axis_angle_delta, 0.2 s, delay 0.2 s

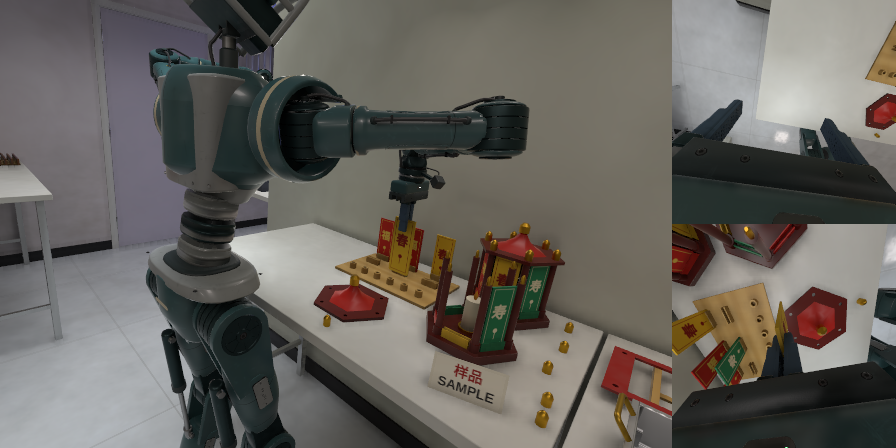R 401 -233 225, 1 1 -100, -100 -1 -1, 3. L 379 388 380, 1 -1 -100, 0 -100 1, 110. Base. Camera -366 -702 463, 71 65 -27, 70 -71 9

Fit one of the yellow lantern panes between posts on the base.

right position: -8.0 -9.9 1.0; rotation: -0.62 0.78 -0.13 0.5; gripper: 0.0
left position: 0.0 0.0 0.0; rotation: 0.92 -0.40 -0.01 0.1
base: 0.0 0.0 0.0
